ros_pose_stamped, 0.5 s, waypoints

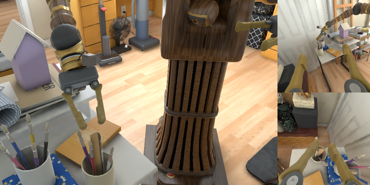R 655 -318 941, 66 39 -64, 50 -87 -1, 27. L 376 86 1043, 41 -91 -7, -91 -41 8, 100. Camera 1108 -174 1348, -81 -7 -58, -8 100 0
right_pose: {position: {x: 0.6548, y: -0.3180, z: 0.9406}, orientation: {x: -0.876, y: -0.233, z: -0.407, w: 0.112}}
right_gripper: {position: 0.0266}
left_pose: {position: {x: 0.3760, y: 0.0862, z: 1.0428}, orientation: {x: 0.629, y: -0.373, z: 0.557, w: 0.395}}
left_gripper: {position: 0.1000}

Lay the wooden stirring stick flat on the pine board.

right_pose: {position: {x: 0.6603, y: -0.3147, z: 0.9136}, orientation: {x: -0.875, y: -0.237, z: -0.406, w: 0.112}}
left_pose: {position: {x: 0.3761, y: 0.0862, z: 1.0428}, orientation: {x: 0.629, y: -0.373, z: 0.557, w: 0.394}}
